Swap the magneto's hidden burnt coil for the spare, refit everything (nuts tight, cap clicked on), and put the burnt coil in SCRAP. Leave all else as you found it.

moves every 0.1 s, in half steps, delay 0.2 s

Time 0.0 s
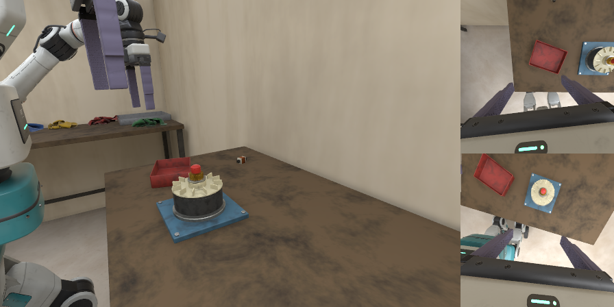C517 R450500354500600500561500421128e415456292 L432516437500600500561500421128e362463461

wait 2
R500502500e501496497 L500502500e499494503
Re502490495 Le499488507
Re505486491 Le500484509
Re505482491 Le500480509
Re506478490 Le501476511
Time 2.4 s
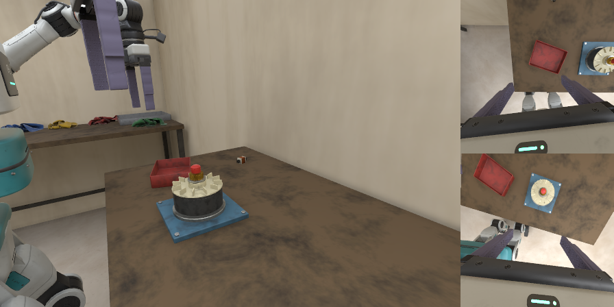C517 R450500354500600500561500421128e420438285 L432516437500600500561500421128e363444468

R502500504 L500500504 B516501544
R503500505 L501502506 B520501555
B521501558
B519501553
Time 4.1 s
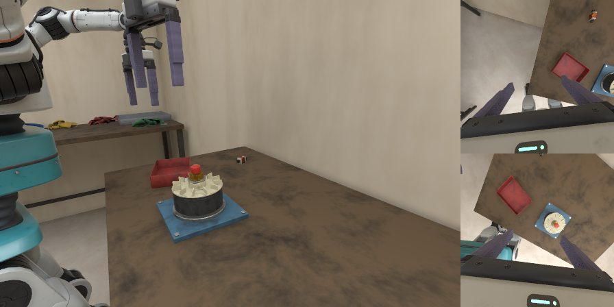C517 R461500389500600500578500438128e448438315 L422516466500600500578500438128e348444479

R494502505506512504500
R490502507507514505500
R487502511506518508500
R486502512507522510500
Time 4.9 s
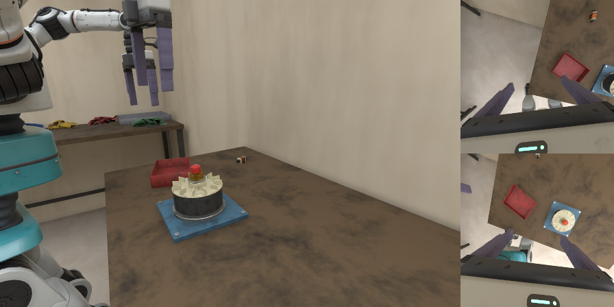C517 R457501393493599509562512422128e448440313 L422516466500600500578500438128e348444479

R478496522512538519500
R477494525511540522500
R475492526510542524500
R474490529512546528500
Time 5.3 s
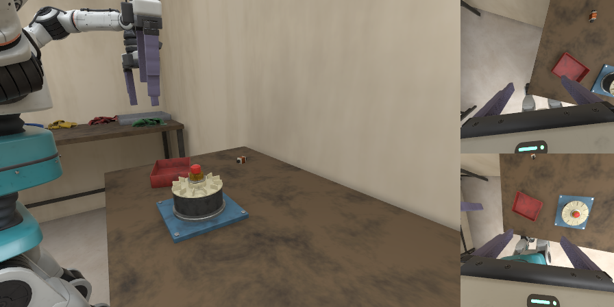C517 R452501397484597520538525411128e447442310 L422516466500600500578500438128e348444479

R474486529511548530500
R475482530511550535500e500520482
R474480533508552538500e502522481
R474476533508552543500e500520482
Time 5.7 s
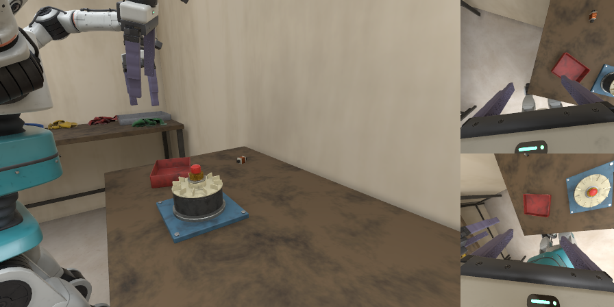C517 R446498403475590535499536407128e446444307 L422516466500600500578500438128e348444479

R477470534506554548500e497518481
R479466535505554551500e498520483
R481464534503554556500e498522483
R485460532503554561500e497524481
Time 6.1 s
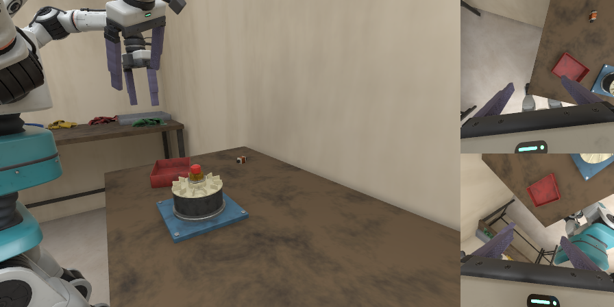C517 R441493411465578553451533419128e446448303 L422516466500600500578500438128e348443479

R487456533502552566500e500526482
R491452531499550570500e501526484
R497450530499548574500e501526484
R501448529497546580500e501524484 L500500500
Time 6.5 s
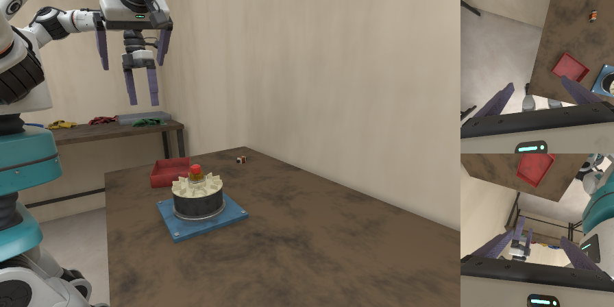C517 R437484418459558570415501448128e445453299 L422516466500600500578500438128e348444479

R505448524494544583500e502526486
R511448522494542588500e502530486
R514448520494538592500e502530486
R520450517495534594500e502528490
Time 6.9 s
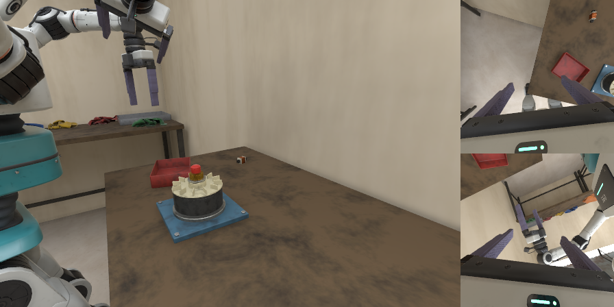C517 R438473424458535584417447481128e445458296 L422516466500600500578500438128e348444479

R523454515494530597500e504530489
R529458513493524599500e507530492
R532462511492522602500e505528493
R535468507493518604500e505530493
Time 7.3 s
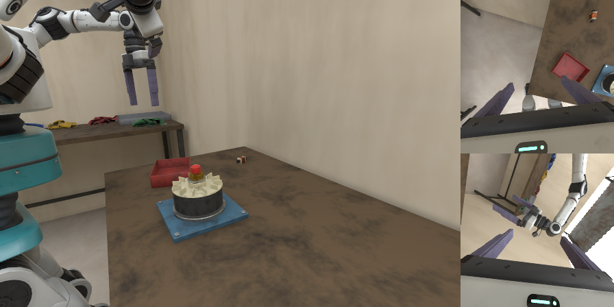C517 R442462428465511593471404500128e446465293 L422516466500600500578500438128e348444479

R537474506494514606500e506528495
R538482506494512606500e507528496
R538488506494510606500e507528496
R540494505497506606500e508524498
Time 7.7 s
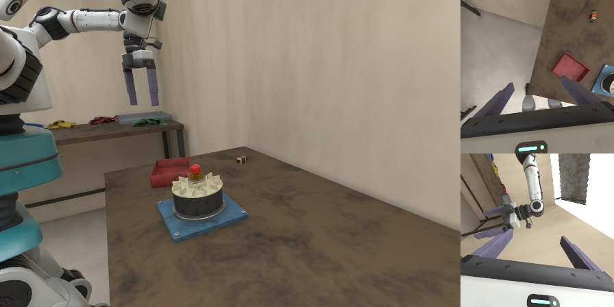C517 R449455430478492597548413504128e447471292 L422516466500600500578500438128e348444479

R540504505497504606500e509524500
R543510506497504606500e510524502
R550514506499508610500
R565522506500512614500
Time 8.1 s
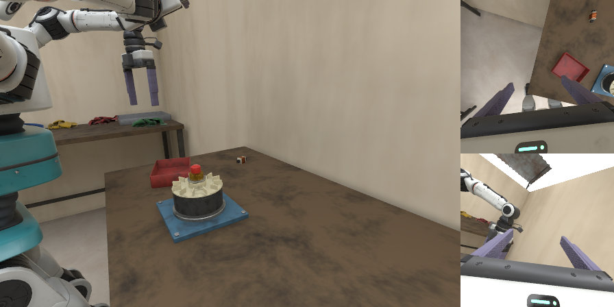C517 R458454431494484598597476502128e449476292 L422516466500600500578500438128e348443479

R581534507501518615500e524532513
R589546505500524612500e530532521
R586558502497526602500e531530522
R573570499493528590500e531524522
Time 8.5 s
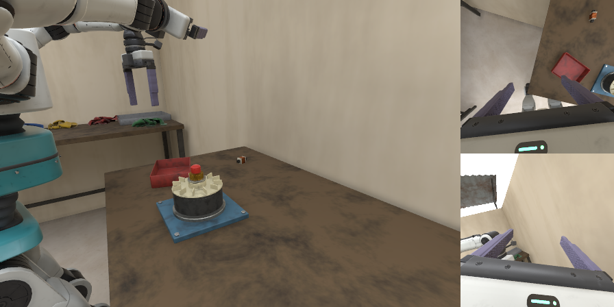C517 R472459432516488598581558494128e453483293 L422516466500600500578500438128e348444479

R557580494487528582500e531518527
R545588487483528573500e528514524
R538592477478528564500e523508520
R530594465475528557500e520504517
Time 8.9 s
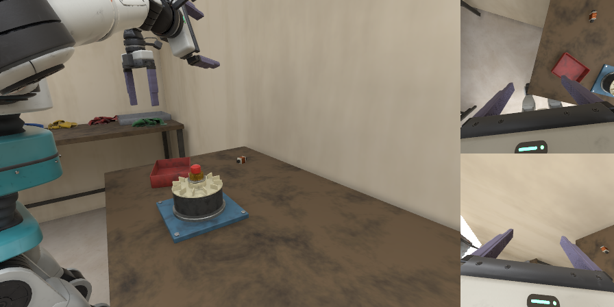C517 R488474432537512592520596479128e460488299 L422516466500600500578500438128e348444479

R523592455471526550500e517504516
R516590447469526545500e516504514
R509584442467524541500e511502513
R500574437467522537500e510500511
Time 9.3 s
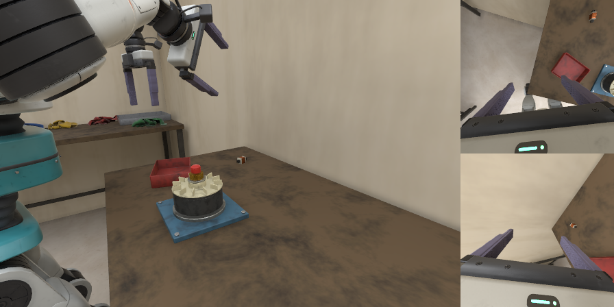C517 R495494425542546578471588463128e463490302 L422516466500600500578500438128e348444479

R492566435468520534500e510502511 Le501502502
R486558436469518531500e509500509
R480550436468514529500e509498509
R475542436469512528500e509498509
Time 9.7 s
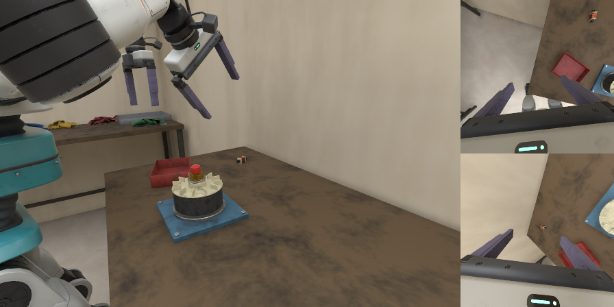C517 R495511412535574557441565452128e465490305 L422516466500600500578500438128e348444479

R476532438472512525500e507498510
R475524441473510522500e507496510
R475518445474508520500e507496510
R477514449475508517500e506496508
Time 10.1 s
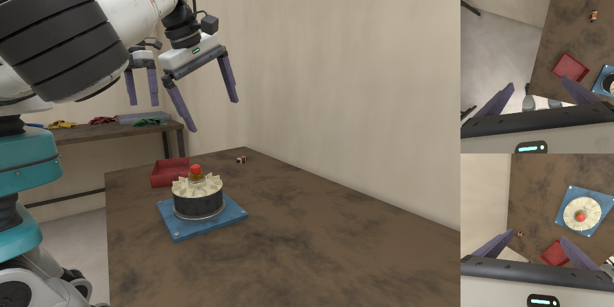C517 R490520398522591535424539447128e466490306 L422516466500600500578500438128e348444479

R479510453477506516500e505496506
R481506456480506514500e504496504
R482502460481504512500e504498504
R483500466485504510500e504498504
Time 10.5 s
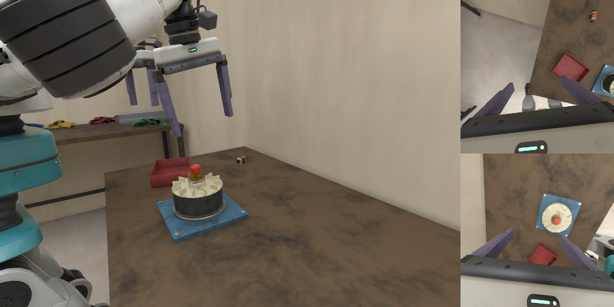C517 R485523387512597519418520447128e468489308 L422516466500600500578500438128e348444479

R487498473487504509500e504498503
R490498476490502507500e504498503
R493498481491500504500e501500502
R494500487493500504500e501498502
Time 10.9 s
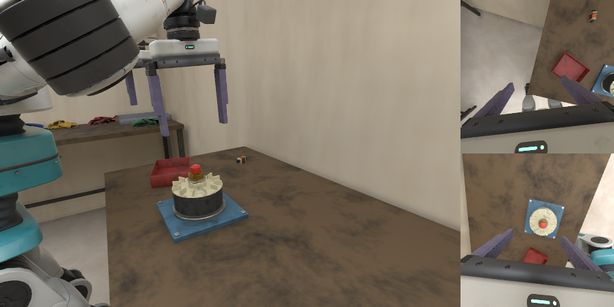C517 R481523378503600505415505448128e468489308 L422516466500600500578500438128e348444479

R497500495e501498502
Re501500502
hold
hold
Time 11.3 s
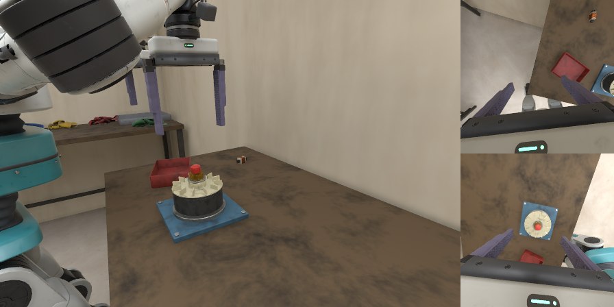C517 R480523376500600500415500448128e468488309 L422516466500600500578500438128e348444480

R500522500500492500460 L495500516
R499546498500482500460 L488500535
R500560500500474500460 L480500554
R500562500500470500500 L476500568
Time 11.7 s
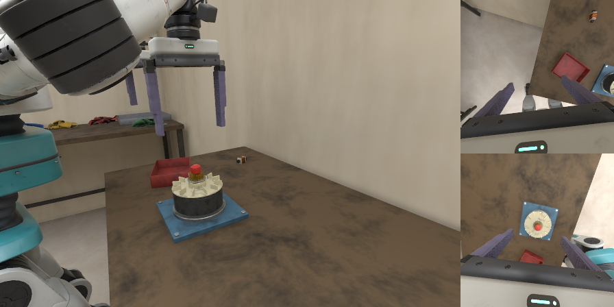C517 R480525375500600500416500446128e468489308 L422516467500600500578500438128e348444480

R498550501500476500460 L476500572
R498532501500486500460 L476500568e476506519
R500516500500494500460 L478500555
R500506500502500499472 L484500544
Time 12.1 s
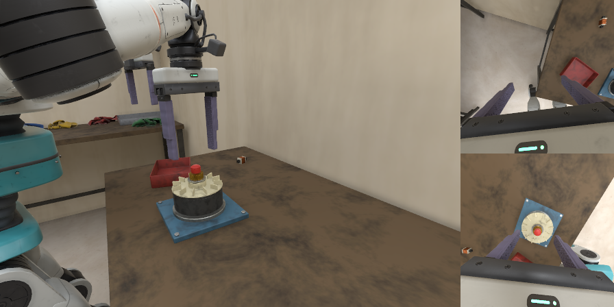C517 R480538375500600500428500431084e465490305 L417516481500600500578500438128e342447486

L489500532
R500498500500500500500 L493500521
L496500511
hold
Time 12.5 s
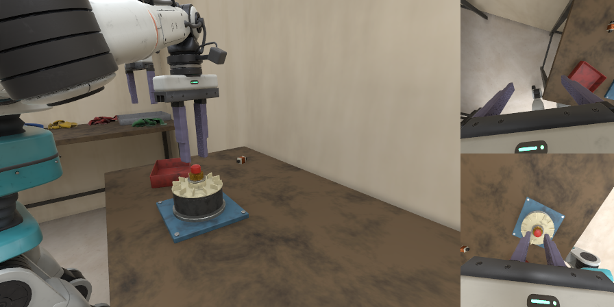C517 R480540375500600500429500429036e465491304 L413516491500600500578500438128e338448489

hold
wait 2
R501518497
R500534496
R501534497
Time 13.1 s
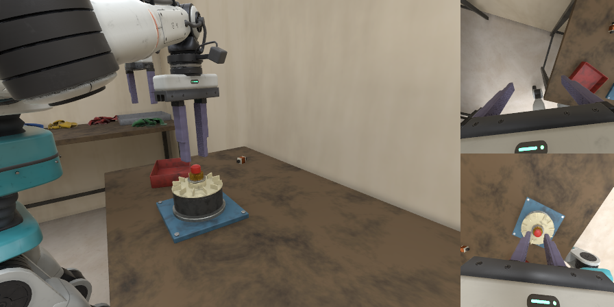C517 R480539375500600500430500429036e465491304 L413516492500600500578500438128e338448489

R500526500
R500514500
hold
hold
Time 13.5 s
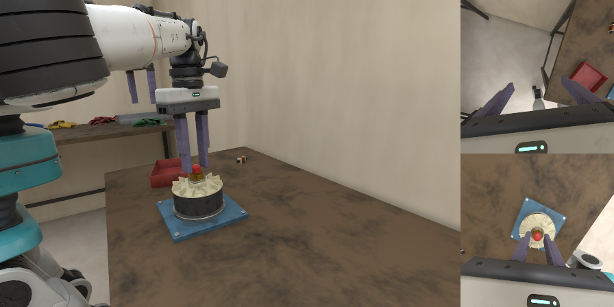C517 R480546375500600500430500429036e463491303 L413516492500600500578500438128e338448489

R500500500500500500464
hold
hold
hold
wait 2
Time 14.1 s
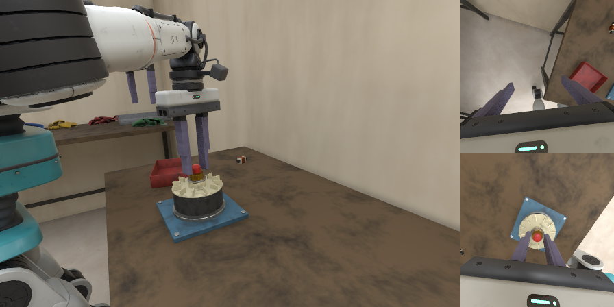C517 R480547375500600500430500429032e463491302 L413516492500600500578500438128e338448489

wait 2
R500490500
R500478500
R498472501
R500474500
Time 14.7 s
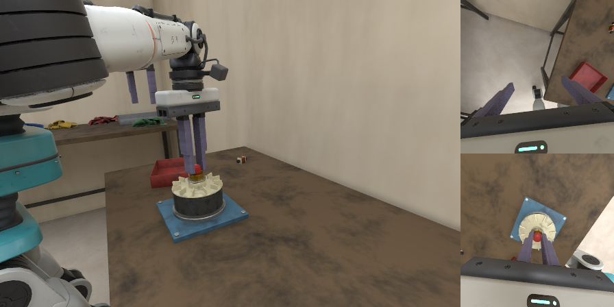C517 R480546375500600500430500429021e463491302 L413516492500600500578500438128e338448489

R500478500
R500484500
R500490500
hold
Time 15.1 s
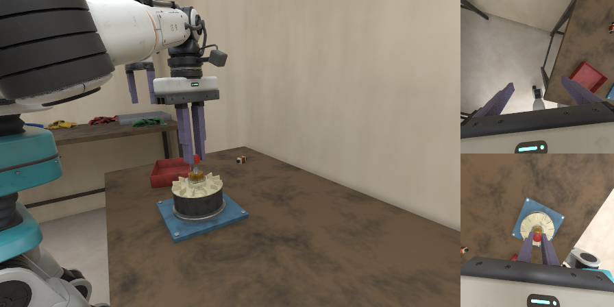C517 R480540375500600500430500429021e464491303 L413516492500600500578500438128e338448489

hold
hold
R521506505
R543512510
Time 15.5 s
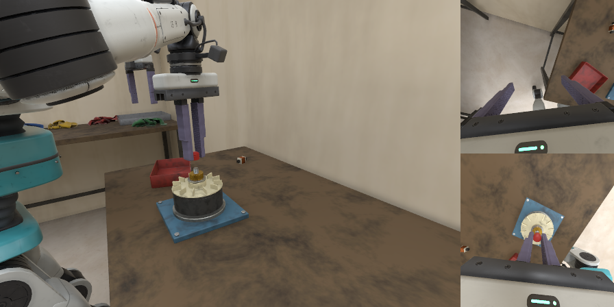C517 R480539375500600500430500429021e464491304 L413516492500600500578500438128e338448489

R566516516500502500500
R583520524
R593524525
R596524526501502497500
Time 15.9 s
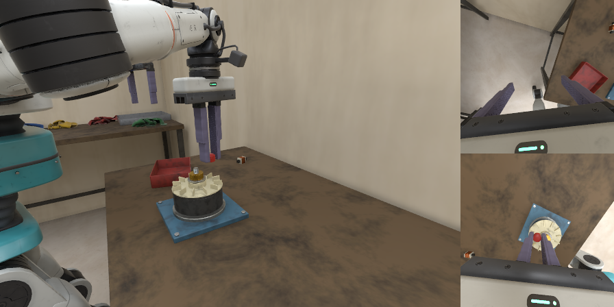C517 R491542378499600500429499430021e467490307 L413516492500600500578500438128e338448489

R598522527501504497500
R598524527e528492557
R597524525501502497500e529492564
R597524525e526492565
